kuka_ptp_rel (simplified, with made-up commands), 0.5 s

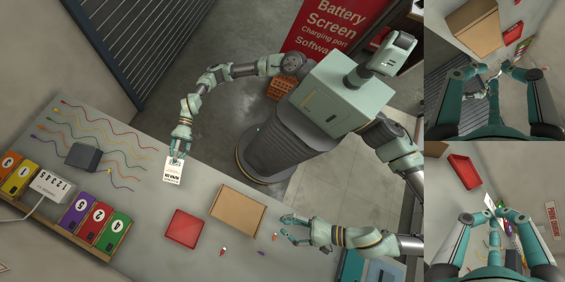R joints 40 50 -28 96 85 -42 58, 667 -277 1041, 82 52 -25, 57 -66 48, 0, tips 0 -7 146, 7 5 146, -6 3 146. L joints 112 63 -108 113 -84 44 60, 537 198 1096, 45 -63 -64, 86 49 13, 29, tips 0 22 147, 20 -11 147, -19 -11 147. Torso joints 367. Base. Camera 703 -53 1857, -24 -21 -95, -72 69 3

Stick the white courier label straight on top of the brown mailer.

R: PTP_REL {A1 0.03, A2 -0.05, A3 -0.01, A4 -0.28, A5 0.28, A6 0.04, A7 -0.35}
L: PTP_REL {A1 -0.04, A2 -0.21, A3 -0.02, A4 -0.14, A5 -0.03, A6 -0.03, A7 0.09}
L: GRIP(29.6)
SET_base({forward -46.3, left 68.0, turn_left 0.00})
